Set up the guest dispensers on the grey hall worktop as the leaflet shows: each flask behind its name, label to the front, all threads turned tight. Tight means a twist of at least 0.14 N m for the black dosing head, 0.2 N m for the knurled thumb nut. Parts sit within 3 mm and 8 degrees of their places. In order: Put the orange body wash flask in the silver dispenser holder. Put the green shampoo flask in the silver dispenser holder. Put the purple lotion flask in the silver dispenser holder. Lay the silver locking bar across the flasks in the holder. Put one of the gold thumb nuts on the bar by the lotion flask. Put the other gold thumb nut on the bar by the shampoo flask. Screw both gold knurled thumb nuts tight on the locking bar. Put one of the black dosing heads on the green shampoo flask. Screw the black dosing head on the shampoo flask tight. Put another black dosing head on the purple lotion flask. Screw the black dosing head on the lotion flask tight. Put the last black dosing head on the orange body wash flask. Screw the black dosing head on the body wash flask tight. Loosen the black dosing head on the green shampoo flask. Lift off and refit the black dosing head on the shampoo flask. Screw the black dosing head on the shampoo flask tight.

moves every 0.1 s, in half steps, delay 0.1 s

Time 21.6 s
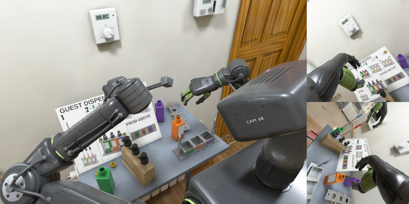C535 R532617413466588534407473475044t515518624i524576625m506577625r490540566l478539560e601646402 L469589379486590542545543422043t515482624i524424625m506424625r490460566l479461559e428594309

R445418439509460549500
R452406433507460555500
R464400432505462557500
R478394436501464558500
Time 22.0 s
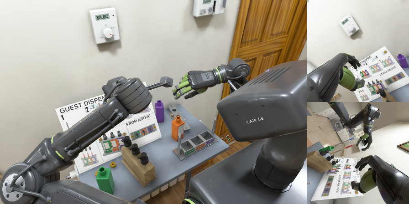C535 R520597400429566524433446449044t515518624i524576625m506577625r490540566l478539560e587648400 L469589379486590542545543422043t515482624i524424625m506424625r490460566l479461559e428594309

R489390441494468560500e469502493
R503386450488474561500e494500499
R516382461484480563500e504498502
R526380478478486564500e500498500
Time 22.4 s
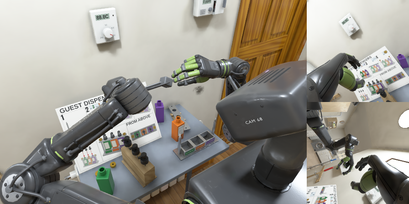C535 R517572388404528503475423442044t515518624i524576625m506577625r490540566l478539560e583648400 L469589379486590542545543422043t515482624i524424625m506424625r490460566l479461559e428594309

R532382497474494564500e492500497
R534388525480512564500e494498499 L502498498
R533396551488534563500e500494504
R537410572492554560500e494496501
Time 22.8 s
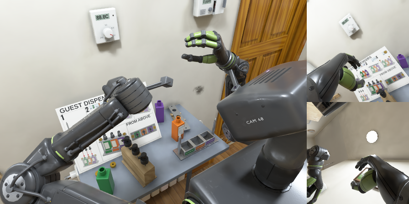C535 R524545390402481505514413453044t515518624i524576625m506577625r490540566l478539560e583646400 L469589379486590542545543422043t515482624i524424625m506424625r490460566l479461559e428594309

R537430580495566552500e457504486
R508476581486558519500e423510469
R472522582471544485500e421508464
R454560580463534462500e454506476
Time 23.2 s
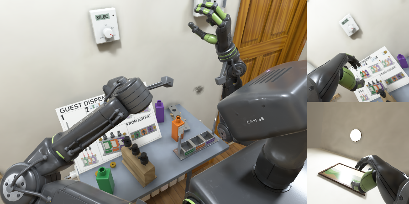C535 R528534409420462545515413453044t515518624i524576625m506577625r490540566l478539560e570647396 L470589379486590542545543422043t515482624i524424625m506424625r490460566l479461559e428594309

R453584572462528450500e491504493
R466602563467524443500
R477612554472520439500
R488620541474514437500
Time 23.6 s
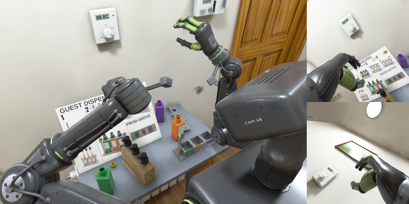C535 R519555425424505565473407477044t515518624i524576625m506577625r490540566l478539560e572648396 L469589379486590542545543422043t515482624i524424625m506424625r490460566l479461559e428594309

R497622528476510435500e560498522
R509622515478504436500e556496519
R520622502480498436500e547498512
R529620487480490436500
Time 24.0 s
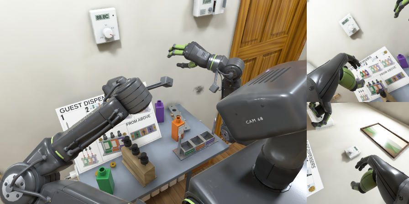C535 R519584430442550564432427494044t515518624i524576625m506577625r490540566l478539560e584648399 L469589379486590542545543422043t515482624i524424625m506424625r490460566l479461559e428594309

R539614473480484438500
R550606458477476442500e563492514
R553594449477472448500e557494509
R549570450480472458500e548494506
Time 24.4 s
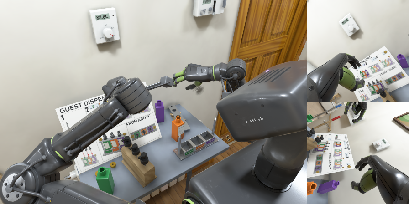C535 R529610423464580547407463491044t515518624i524576625m506577625r490540566l478539560e597648401 L469590379486590542545543422043t515482624i524424625m506424625r490460566l479461559e428594309

R536544459483476472500e548488506
R518520476489488487500e534490505
R505504490496496496500
hold
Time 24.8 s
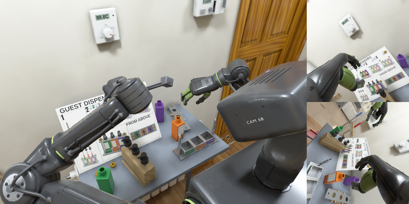C535 R535619415473590535404479481044t515518624i524576625m506577625r490540566l478539560e604646402 L470589379486590542545543422043t515482624i524424625m506424625r490460566l479461559e428594309

hold
hold
R485480487503490512500
R466460473508476525500
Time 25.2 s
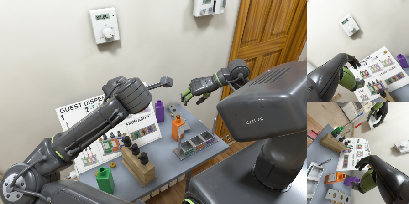C535 R535619415472590535405478480044t515518624i524576625m506577625r490540566l478539560e602646402 L469589379486590542545543422043t515482624i524424625m506424625r490460566l479461559e428594309

R452438453511466537500
R445418441509460549500
R450406433507458555500
R462400432505460557500
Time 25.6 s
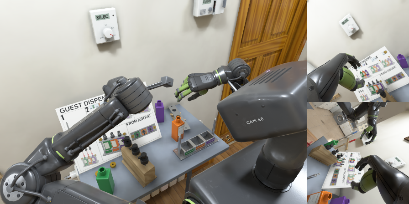C535 R522603404438573528424453454044t515518624i524576625m506577625r490540566l478539560e591648401 L469589379486590542545543422043t515482624i524424625m506424625r490460566l479461559e428594309

R478394436501466558500e447506487
R491388441494470560500e471502493
R505384448488474561500e484500497
R514382461484478563500e496498500
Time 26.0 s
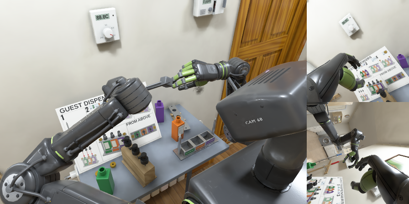C535 R517579390408539509464428440044t515518624i524576625m506577625r490540566l478539560e583648399 L469589379486590542545543422043t515482624i524424625m506424625r490460566l479461559e428594309

R524380478478484562500e498500500
R532380497474494564500e494500499
R534388525478512564500e496500500
R533396551486534563500e502496504
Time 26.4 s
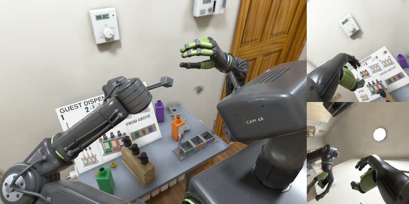C535 R522551387400493499507413451044t515518624i524576625m506577625r490540566l478539560e582647400 L469589379486590542545543422043t515482624i524424625m506424625r490460566l479461559e428594309

R540410570494556562500e492496499
R539430580495566552500e455504484
R508474581486558519500e423510469
R472520582471544485500e423508465
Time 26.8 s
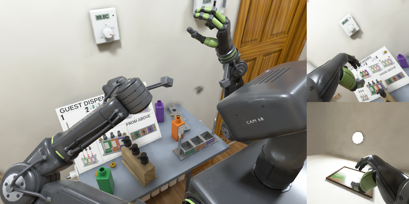C535 R529533404418457537521416449044t515518624i524576625m506577625r490540566l478539560e574647397 L470589379486590542545543422043t515482624i524424625m506424625r490460566l479461559e428594309

R456560580463534462500e454506476
R455584574462528450500e489506491
R466602563467524445500e518506506
R477612552471520441500e537504513
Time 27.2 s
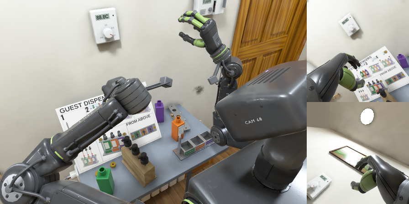C535 R520548422422493563484406471044t515518624i524576625m506577625r490540566l478539560e570648395 L469589379486590542545543422043t515482624i524424625m506424625r490460566l479461559e428594309

R488618541474514437500e550500521
R497620528476510435500e556496521
R509624515478504436500e551498517
R520622500480496436500e545498512
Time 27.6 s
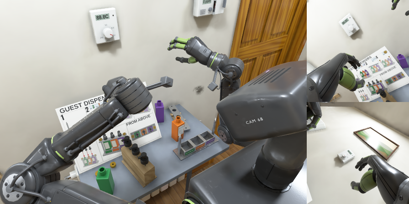C535 R518577430437540567441420491044t515518624i524576625m506577625r490540566l478539560e581648399 L469589379486590542545543422043t515482624i524424625m506424625r490460566l479461559e428594309

R531618487480490436500
R539614473480484438500
R548606458477476442500e561490514
R553594449477472448500e561492510
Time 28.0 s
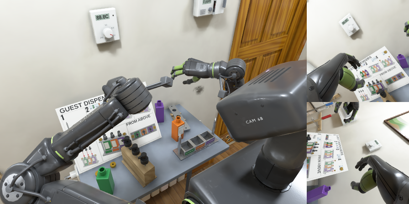C535 R525605426458574553411455494044t515518624i524576625m506577625r490540566l478539560e593648401 L469589379486590542545543422043t515482624i524424625m506424625r490460566l479461559e428594309

R549570450480474460500e562490508
R536544459483478472500e561482510
R518520476489486485500e539484508
hold
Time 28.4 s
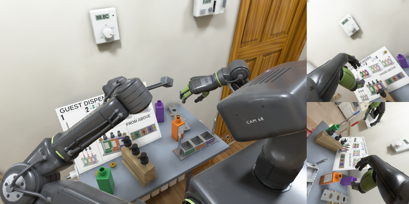C535 R535619416473589536404478482044t515518624i524576625m506577625r490540566l478539560e605645402 L470589379486590542545543422043t515482624i524424625m506424625r490460566l479461559e428594309

R500498498
hold
R498494496500498502500
R483480484503490512500
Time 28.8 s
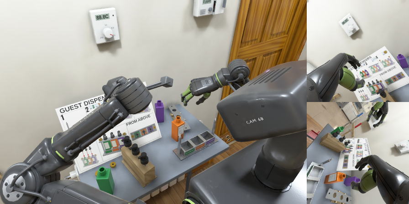C535 R535619415473590534404479481044t515518624i524576625m506577625r490540566l478539560e605645403 L469589379486590542545543422043t515482624i524424625m506424625r490460566l479461559e428594309

R466462473508478523500
R454440456509466535500
R447420441508460547500
R452408433507458555500
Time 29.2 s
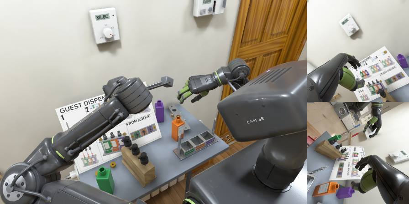C535 R526609408449580531416462461044t515518624i524576625m506577625r490540566l478539560e596647402 L470589379486590542545543422043t515482624i524424625m506424625r490460566l479461559e428594309

R462402432505462559500e425516481
R476394435499466558500
R489390441494470560500e457504490
R503386450488474561500e488500497
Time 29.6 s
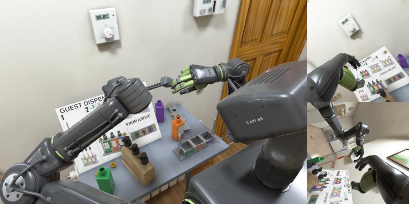C535 R517586393414549513453434442044t515518624i524576625m506577625r490540566l478539560e583649399 L469589379486590542545543422043t515482624i524424625m506424625r490460566l479461559e428594309

R514384461482478561500e494498499
R524380480476486562500e496498500
R530380499474496564500e502498502
R534388527482514565500e500498500
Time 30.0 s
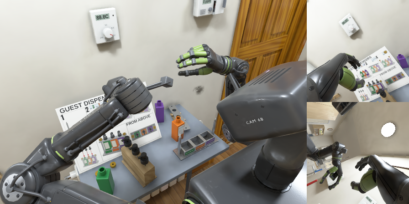C535 R520559386400506498496414449044t515518624i524576625m506577625r490540566l478539560e583647400 L469589379486590542545543422043t515482624i524424625m506424625r490460566l479461559e428594309

R533398551488536563500e494498499
R536412570494556560500e488498499
R537432578497566550500e471502491
R508474581486558519500e440506476
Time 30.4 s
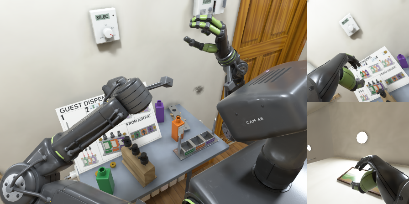C535 R527536400411463527520415451044t515518624i524576625m506577625r490540566l478539560e580647400 L469589379486590542545543422043t515482624i524424625m506424625r490460566l479461559e428594309

R476518582471544487500
R458558580465534465500
R457584572464528450500e491506493
R466602563467522445500e520504506
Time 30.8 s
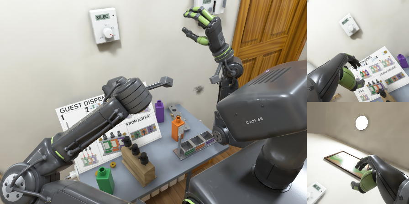C535 R522544418421483559495406465044t515518624i524576625m506577625r490540566l478539560e570648395 L469589379486590542545543422043t515482624i524424625m506424625r490460566l479461559e428594309

R479610552471520441500e537502513
R490616539474516437500e550498519
R498620526476510437500e556496521
R509622513478502436500e547496516
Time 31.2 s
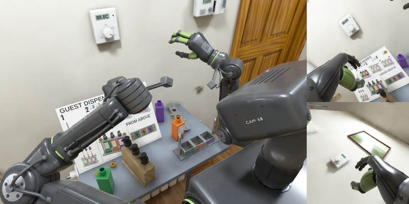C535 R518570429432529567451414488044t515518624i524576625m506577625r490540566l478539560e580648399 L469589379486590542545543422043t515482624i524424625m506424625r490460566l479461559e428594309

R518622500480496436500
R530616485480490438500
R539612471480484438500
R548604458479476442500e561490512
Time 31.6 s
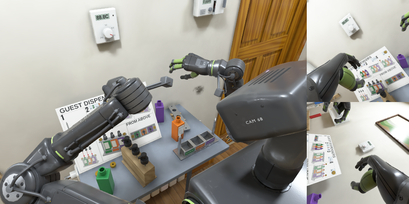C535 R523598428453567557417445496044t515518624i524576625m506577625r490540566l478539560e591648401 L469589379486590542545543422043t515482624i524424625m506424625r490460566l479461559e428594309

R551592449477472448500e558492507
R547570450480472460500e546492504
R534544459484476472500e546488506
R518520476489486485500e533488507
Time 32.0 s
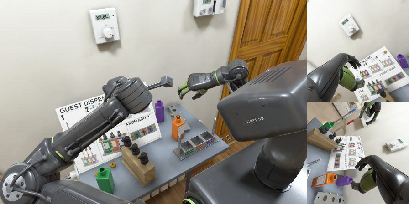C535 R534618417471588538404475484044t515518624i524576625m506577625r490540566l478539560e603646402 L470589379486590542545543422043t515482624i524424625m506424625r490460566l479461559e428594309

R507502491
hold
hold
hold
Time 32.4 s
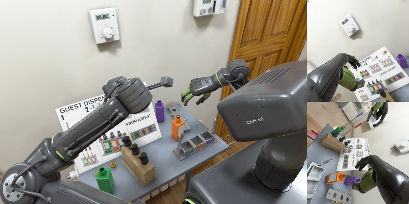C535 R535619415473590534404479481044t515518624i524576625m506577625r490540566l478539560e605645402 L469589379486590542545543422043t515482624i524424625m506424625r490460566l479461559e428594309

R500498498
hold
R500496496502498500500
R499494492502494502500
R497492488504488502500e504498500
R495492486506484503500e508494503
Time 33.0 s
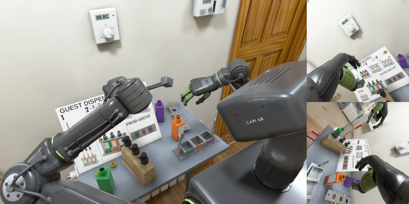C535 R534619414471589534405478476044t515518624i524576625m506577625r490540566l478539560e605645403 L469589379486590542545543422043t515482624i524424625m506424625r490460566l479461559e428594309

R494488481508482505500e510494503
R492486475507478507500e510492503
R493482471507472507500e510490505
R493480467509468509500e510490505
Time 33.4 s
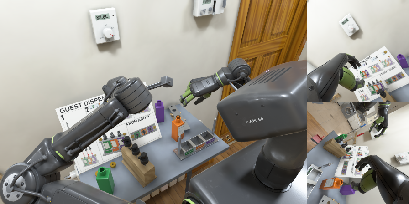C535 R532616409461586534412477459044t515518624i524576625m506577625r490540566l478539560e607643403 L469589379486590542545543422043t515482624i524424625m506424625r490460566l479461559e428594309

R491476463509466511500e512488505
R494472457509464515500e514486503
R496470453508460517500e516486503
R497466449510458519500e518486506
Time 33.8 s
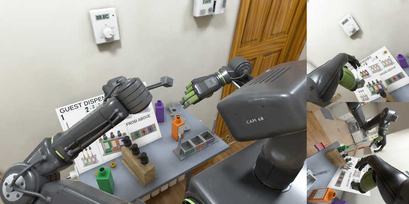C535 R530610400445579527429473435044t515518624i524576625m506577625r490540566l478539560e610640405 L469589379486590542545543422043t515482624i524424625m506424625r490460566l479461559e428594309

R499462446508458523500e516482505
R503456444506458525500e522484504
R507450442503460528500e522480504
R511444443501460530500e522480504
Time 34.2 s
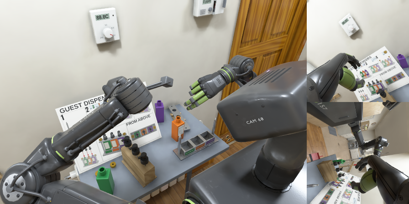C535 R529600388425565510459466415044t515518624i524576625m506577625r490540566l478539560e615636406 L469589379486590542545543422043t515482624i524424625m506424625r490460566l479461559e428594309

R515440443499462534500e522480502
R519432446494464538500e520480502
R523426452490468539500e524480500
R524420460486472541500e524478500
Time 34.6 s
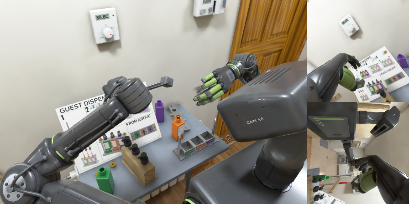C535 R533585375410542487493457410044t515518624i524576625m506577625r490540566l478539560e620631406 L469589379486590542545543422043t515482624i524424625m506424625r490460566l479461559e428594309

R525414468484478541500e524476500
R526410476480484540500e526476498
R527406488476490542500e526476496
R526408502472496540500e529480495
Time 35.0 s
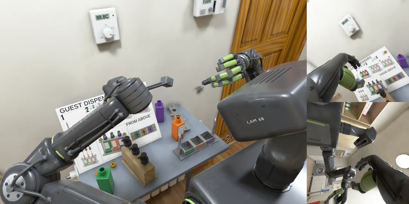C535 R538564370405510471519447417044t515518624i524576625m506577625r490540566l478539560e626625406 L470589379486590542545543422043t515482624i524424625m506424625r490460566l479461559e428594309

R523408516470504537500e527478494
R517412530469510533500e525478494
R514418543465516527500e527478492
R511426555464522523500e527478490
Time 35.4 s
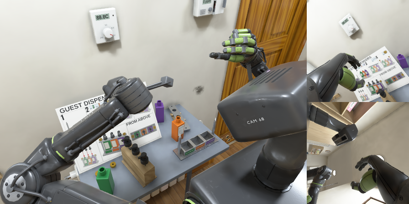C535 R542544377404481479528435429044t515518624i524576625m506577625r490540566l478539560e633619404 L470589379486590542545543422043t515482624i524424625m506424625r490460566l479461559e428594309

R508436563464526517500e531482489
R505450571467530511500e527482488
R501464576467532505500e529480487
R499478578468534497500e525480486
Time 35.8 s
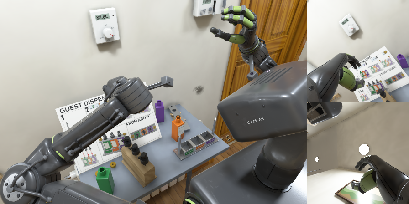C535 R543533394405471507520421443044t515518624i524576625m506577625r490540566l478539560e639614402 L470589379486590542545543422043t515482624i524424625m506424625r490460566l479461559e428594309

R499492578469534491500e528484484
R499506574471532485500e526484484
R498518566474528479500e526486484
R498528560476526476500
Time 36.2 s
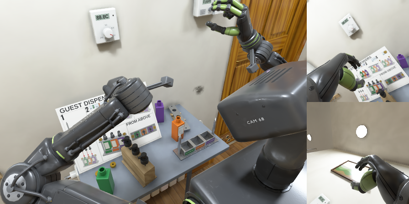C535 R543535412407486534499409459044t515518624i524576625m506577625r490540566l478539560e645610398 L470589379486590542545543422043t515482624i524424625m506424625r490460566l479461559e428594309

R501536550481522472500e524486482 Le500498500
R504544541483518470500
R505548531485514468500
R506550521487510469500
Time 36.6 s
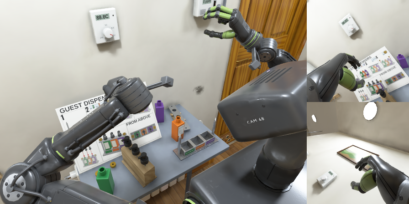C535 R544546423413512547473407474044t515518624i524576625m506577625r490540566l478539560e651607394 L470589379486590542545543422043t515482624i524424625m506424625r490460566l479461559e428594309

R509548509489504469500
R510546499491500469500e520490484
R511544493493496471500e520490484
R511540485494494475500e517492486
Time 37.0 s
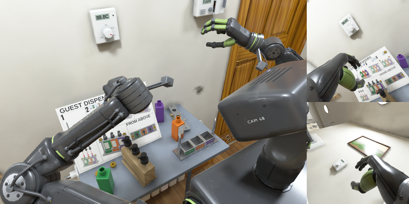C535 R546557424418535546453414481044t515518624i524576625m506577625r490540566l478539560e655605390 L470589379486590542545543422043t515482624i524424625m506424625r490460566l479461559e428594309

R514536481494492477500e514494483
R514530477496490480500e511494485
R512526477498488482500e511492487 Le500502500
R512524475498486484500e511494487
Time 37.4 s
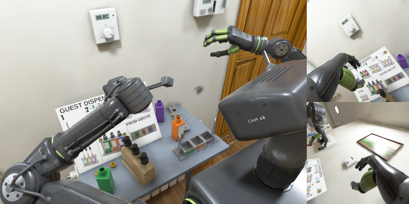C535 R550566420422548539441422480044t515518624i524576625m506577625r490540566l478539560e659604386 L470589379486590542545543422043t515482624i524424625m506424625r490460566l479461559e428594309

R512518475499486488500e509498489
R512514475499488490500e507496491
R510510477499490490500e507500493
R510506479501490492500e505498494
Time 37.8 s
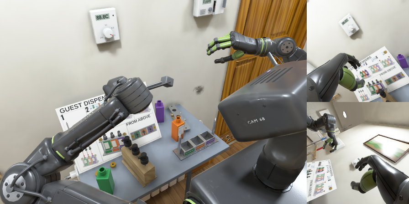C535 R552570415423555532437427475044t515518624i524576625m506577625r490540566l478539560e661603384 L470589379486590542545543422043t515482624i524424625m506424625r490460566l479461559e428594309

R508504483500492496500
R505502486500494498500
R503502488500494498500
R503500492
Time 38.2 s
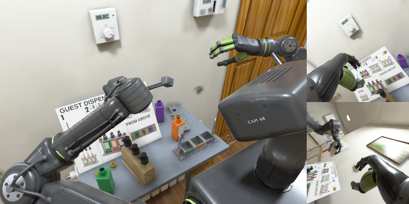C535 R554571412423557528437428471044t515518624i524576625m506577625r490540566l478539560e661603382 L470589379486590542545543422043t515482624i524424625m506424625r490460566l479461559e428594309

hold
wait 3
R498498496
R496498496
hold
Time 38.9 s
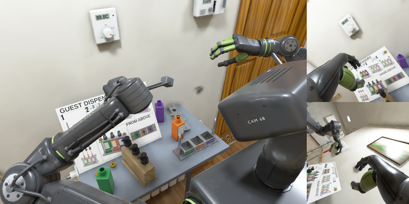C535 R554571412423557527437428471044t515518624i524576625m506577625r490540566l478539560e661603382 L470589379486590542545543422043t515482624i524424625m506424625r490460566l479461559e428594309

R498498496
hold
hold
R492514499502498496500t500489500i500510500m500510500
R482536504503498490500
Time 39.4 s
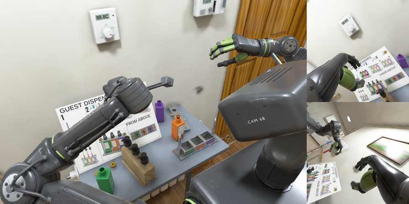C535 R553572412423558527436429470048t515515624i524579626m506579626r490540566l478539560e661603383 L470589379486590542545543422043t515482624i524424625m506424625r490460566l479461559e428594309

R467562509504496482500
R455580512506492474500
R446594515509488465500e455508548 Le500500500
R444602515512488459500
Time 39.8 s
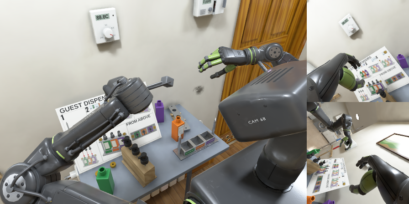C535 R545590415434570526426444463064t515507624i524586625m506586625r490540566l478539560e654605391 L470589379486590542545543422043t515482624i524424625m506424625r490460566l479461559e428594309

R443602513516486457500
R443604513520486458500
R443604513522486460500
R445602513524488462500e432504542
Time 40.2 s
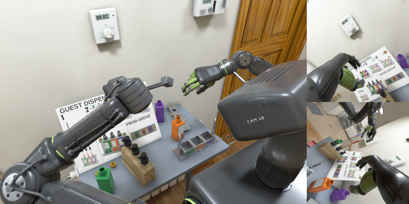C535 R533615419456584530418475449064t515507624i524586625m506587625r490540566l478539560e639607402 L470589379486590542545543422043t515482624i524424625m506424625r490460566l479461559e428594309

R449596511521490468500e435502534
R455588510518492476500
R467568507513494485500
R478544504507496493500
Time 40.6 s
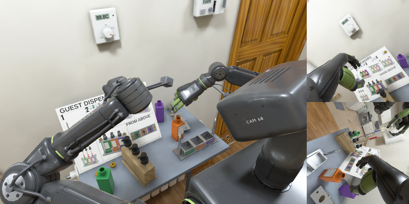C535 R523634422470587539419499442064t515507624i524586625m506587625r490540566l478539560e627609408 L469589379486590542545543422043t515482624i524424625m506424625r490460566l479461559e428594309

R490520501502498496500
hold
hold
hold
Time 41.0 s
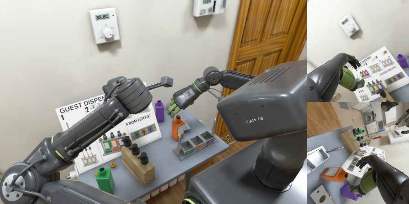C535 R522637423472587540419501441064t515507624i524586625m506587625r490540566l478539560e625610409 L470589379486590542545543422043t515482624i524424625m506424625r490460566l479461559e428594309

hold
hold
R502496498
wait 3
R502514500502502500500
